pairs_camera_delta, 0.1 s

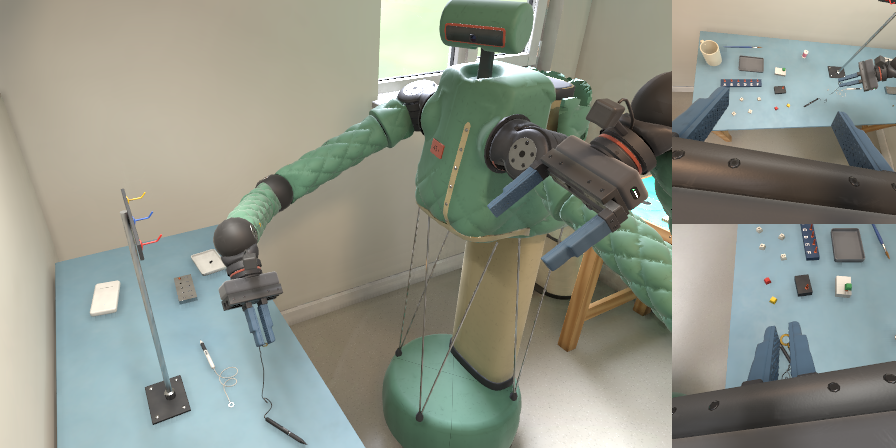R -137 218 930, 32 91 -28, -83 13 -54, 12. L 227 7 585, -74 65 18, -24 -51 83, 110. Camera 1668, -1 -87 -50

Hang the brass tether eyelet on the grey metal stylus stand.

R: position x=+4 y=-30 z=-22 rotation rx=-4.3 ry=+7.9 rz=+4.5 grip=-3 | L: position x=+0 y=+0 z=+0 rotation rx=-0.1 ry=+0.0 rz=+0.0
